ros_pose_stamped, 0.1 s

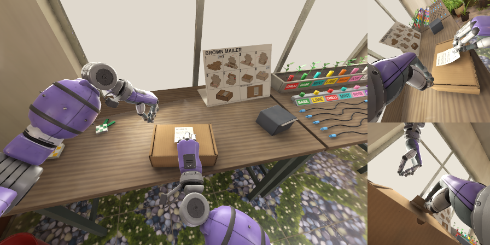R 484 -8 116, 87 -3 -50, 50 7 86, 0, tips 16 39 123, 21 50 125, 5 50 124, -12 48 121. L 561 120 153, 0 0 -100, -51 86 0, 0, tips 14 -38 124, 21 -48 125, 4 -49 125, -12 -51 122. Base. Head -1 45. Camera 162 -1 531, 71 -1 -71, -1 -100 0
right_pose: {position: {x: 0.4842, y: -0.0085, z: 0.1164}, orientation: {x: 0.594, y: 0.630, z: 0.332, w: 0.374}}
right_gripper: {position: 0.0000}
right_thumb: {thumb_x: 0.0157, thumb_y: 0.0394, thumb_z: 0.1233}
right_index: {index_x: 0.0215, index_y: 0.0501, index_z: 0.1245}
right_middle: {middle_x: 0.0046, middle_y: 0.0499, middle_z: 0.1237}
right_ring: {ring_x: -0.0118, ring_y: 0.0481, ring_z: 0.1207}
left_pose: {position: {x: 0.5611, y: 0.1198, z: 0.1534}, orientation: {x: 0.265, y: -0.964, z: 0.000, w: 0.000}}
left_gripper: {position: 0.0000}
left_thumb: {thumb_x: 0.0140, thumb_y: -0.0384, thumb_z: 0.1239}
left_index: {index_x: 0.0213, index_y: -0.0479, index_z: 0.1248}
left_middle: {middle_x: 0.0039, middle_y: -0.0489, middle_z: 0.1248}
left_ring: {ring_x: -0.0123, ring_y: -0.0509, ring_z: 0.1218}
base: {forward: 0.0000, left: 0.0000, turn_left: 0.000}
head: {pan: -0.010, tilt: 0.783}

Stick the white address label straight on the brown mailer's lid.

right_pose: {position: {x: 0.4782, y: -0.0084, z: 0.1164}, orientation: {x: 0.594, y: 0.630, z: 0.332, w: 0.374}}
right_thumb: {thumb_x: 0.0173, thumb_y: 0.0502, thumb_z: 0.1194}
right_index: {index_x: 0.0202, index_y: 0.0409, index_z: 0.1203}
right_middle: {middle_x: 0.0048, middle_y: 0.0447, middle_z: 0.1206}
right_ring: {ring_x: -0.0118, ring_y: 0.0474, ring_z: 0.1204}
left_pose: {position: {x: 0.5610, y: 0.1198, z: 0.1535}, orientation: {x: 0.265, y: -0.964, z: 0.000, w: 0.000}}
left_thumb: {thumb_x: 0.0140, thumb_y: -0.0413, thumb_z: 0.1229}
left_index: {index_x: 0.0213, index_y: -0.0492, index_z: 0.1247}
left_middle: {middle_x: 0.0039, middle_y: -0.0493, middle_z: 0.1248}
left_ring: {ring_x: -0.0123, ring_y: -0.0516, ring_z: 0.1218}
base: {forward: 0.0000, left: -0.0002, turn_left: 0.000}
